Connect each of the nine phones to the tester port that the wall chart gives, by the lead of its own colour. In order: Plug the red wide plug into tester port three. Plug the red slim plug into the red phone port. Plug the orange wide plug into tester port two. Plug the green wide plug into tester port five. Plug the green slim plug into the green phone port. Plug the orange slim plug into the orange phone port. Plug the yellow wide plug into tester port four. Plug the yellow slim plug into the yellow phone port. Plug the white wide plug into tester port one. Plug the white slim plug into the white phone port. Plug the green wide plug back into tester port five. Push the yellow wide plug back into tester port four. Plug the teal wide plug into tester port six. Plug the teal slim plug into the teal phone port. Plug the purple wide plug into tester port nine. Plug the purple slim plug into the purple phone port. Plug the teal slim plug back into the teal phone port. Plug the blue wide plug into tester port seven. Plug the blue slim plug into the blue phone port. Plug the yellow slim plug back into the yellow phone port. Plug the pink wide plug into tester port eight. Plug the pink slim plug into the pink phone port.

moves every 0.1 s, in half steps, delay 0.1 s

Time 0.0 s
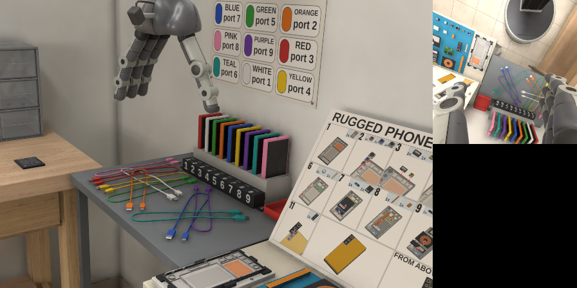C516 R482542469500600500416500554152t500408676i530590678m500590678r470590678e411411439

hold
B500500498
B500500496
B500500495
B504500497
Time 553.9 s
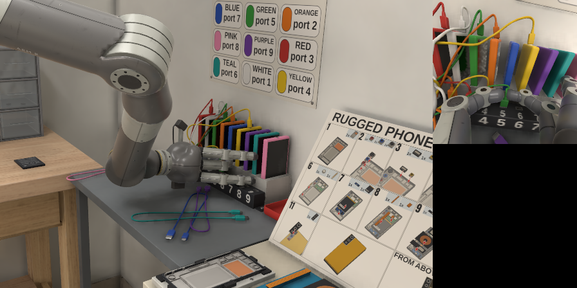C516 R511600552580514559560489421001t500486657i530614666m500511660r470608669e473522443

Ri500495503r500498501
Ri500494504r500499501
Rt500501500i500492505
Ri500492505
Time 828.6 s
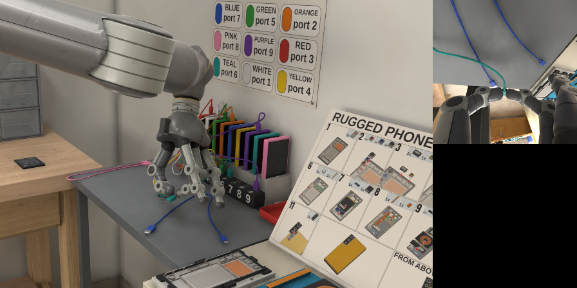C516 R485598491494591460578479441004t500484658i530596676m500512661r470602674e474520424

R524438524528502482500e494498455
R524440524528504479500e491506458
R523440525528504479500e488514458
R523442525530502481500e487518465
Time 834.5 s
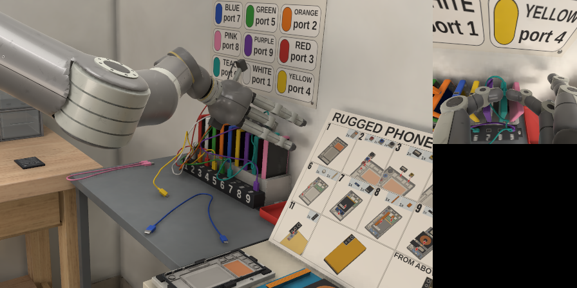C516 R535572537574550546555494417004t500484659i530595676m500512661r470602674e468533409

hold
hold
hold
R502516501500500503500
R503516500502500504500
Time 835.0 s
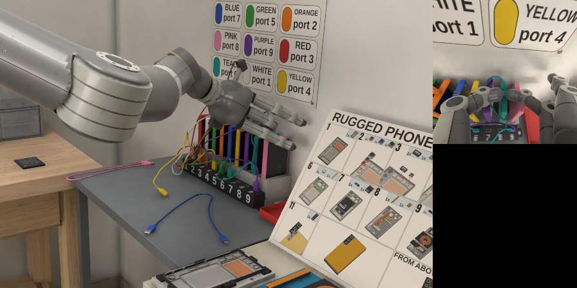C516 R535572538574550546555495417004t500484659i530595676m500512661r470602674e468532409

R503518500503500505500
R503518500503500505500
R503516500
hold
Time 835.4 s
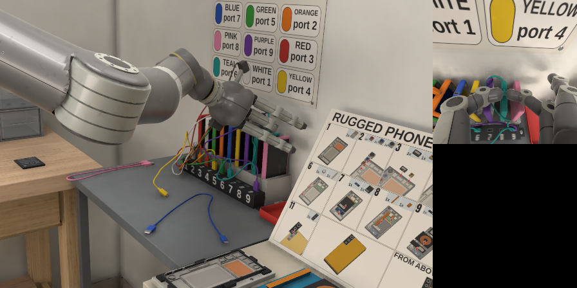C516 R535573537572550547555498417004t500484659i530595676m500512661r470602674e468532408

hold
R502508501t500516490i500502499m500477485r500503498
R500504500t500508494i500514492m500487492r500513491
R500502500t500500498i500524485m500500498r500520485
Rt500497499i500521486m500505499r500519487
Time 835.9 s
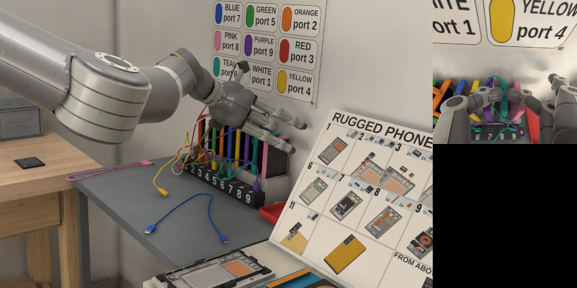C516 R535573537572551547555499417004t500484659i530598675m500512661r470602674e468532408

Rt500496499i500515489m500506500
R498500499i500509493r500506495
R485490490t500497500r500507494
R472478481i500503497e492502475
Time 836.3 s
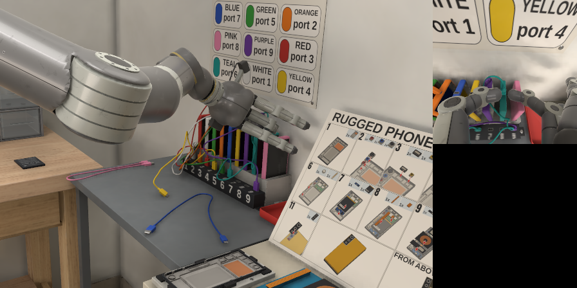C516 R535573537572551547555498417012t500481658i530621659m500517660r470620661e468532408

R460466473t500500501m500499500
R453460475i500501499r500501499
R450464500499500502500t500501500
R449476532496500502500e511498533
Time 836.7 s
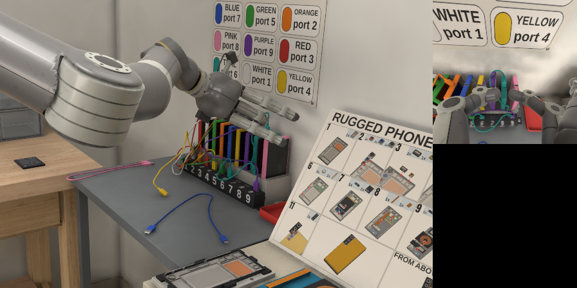C516 R526566532572551547555498417013t500480658i530624657m500517660r470625657e466531401

R453490557495500503500e516506561
R460500571495500503500m500501500e519506577
R465504575496500502500e516506582
R463506574496500502500e512504581
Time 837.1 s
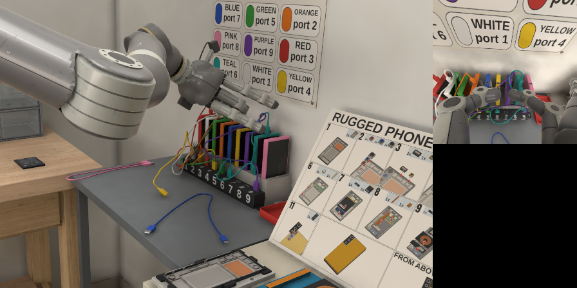C516 R516563543571554546556497417012t500481658i530625656m500516660r470625657e469531413

R467506569e511490576
R475506563497500500500e516464567
R489506546e512468550
R504508532
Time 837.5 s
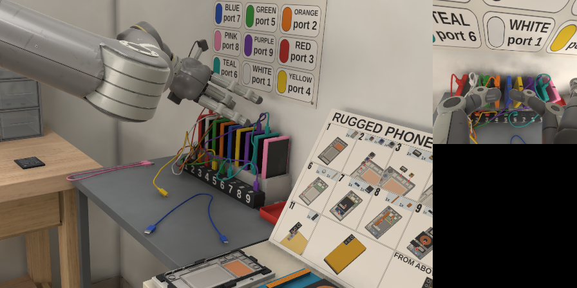C516 R509565558571556544556495417013t500481658i530625657m500517660r470625657e472528430

R513512522
R517512517500498500500
R518512516
R520512514
